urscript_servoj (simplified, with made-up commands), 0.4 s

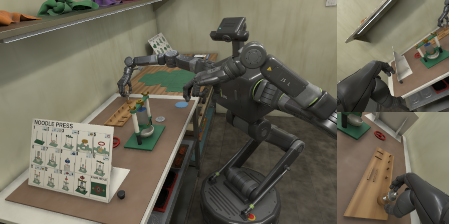R joints 119 79 -118 45 133 -73 -71, 451 -669 91, 0 0 -100, 87 49 0, 42, tips 15 18 125, 24 75 125, 6 75 125, -10 40 66, -21 39 60. L joints 127 69 -72 108 111 -73 7, 440 234 385, 22 -20 -96, -71 64 -30, 66, tips 15 -6 124, 24 -87 125, 7 -88 125, -10 -41 66, -21 -39 60. Torso joints 189. Base. Camera 830 823 736, -36 -80 -48, -88 46 -10
right: servoj([2.0750, 1.3795, -2.0554, 0.7792, 2.3260, -1.2712, -1.2428])
right: rq_move(143)
right: set_thumb([0.015, 0.018, 0.125])
right: set_index([0.024, 0.075, 0.125])
right: set_middle([0.006, 0.075, 0.125])
right: set_ring([-0.010, 0.040, 0.066])
right: set_little([-0.021, 0.039, 0.060])
left: servoj([2.2156, 1.2067, -1.2542, 1.8930, 1.9371, -1.2803, 0.1260])
left: rq_move(79)
left: set_thumb([0.015, -0.006, 0.124])
left: set_index([0.024, -0.087, 0.125])
left: set_middle([0.007, -0.088, 0.125])
left: set_ring([-0.010, -0.041, 0.066])
left: set_little([-0.021, -0.039, 0.060])
set_torso([0.189])
set_base([0.000, 0.000, 0.0000])

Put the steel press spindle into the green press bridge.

right: rq_move(184)
right: set_thumb([0.015, 0.026, 0.125])
right: set_index([0.024, 0.066, 0.125])
right: set_middle([0.006, 0.067, 0.125])
right: set_ring([-0.010, 0.040, 0.067])
right: set_little([-0.020, 0.039, 0.059])
